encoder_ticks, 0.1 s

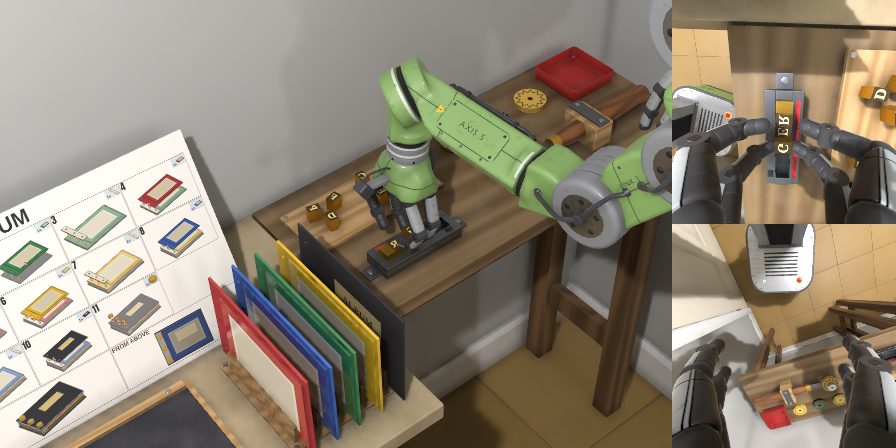R joints -42 -47 94 68 114 154 66, 318 13 241, 0 0 -100, 0 100 0, 126, tips 18 -74 147, 18 74 147, -18 74 147, -18 -74 147. L joints 28 -4 31 70 36 -119 -149, 433 405 48, -2 7 -100, 95 33 0, 26, tips 18 21 130, 18 -21 130, -18 -16 147, -18 16 147. Torso joints 813. Base. Camera -685 804 1210, 70 -19 -69, -30 -95 -5
1575,1517,3112,2825,3350,3805,2799,126,18,-74,147,18,74,147,-18,74,147,-18,-74,147,2365,2006,2396,2847,2458,696,352,26,18,21,130,18,-21,130,-18,-16,147,-18,16,147,813,0,0,2048

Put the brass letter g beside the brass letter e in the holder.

1575,1517,3112,2825,3350,3805,2799,126,18,-74,147,18,74,147,-18,74,147,-18,-74,147,2367,2008,2387,2844,2450,712,343,26,18,21,130,18,-21,131,-18,-5,143,-18,4,143,813,0,0,2048
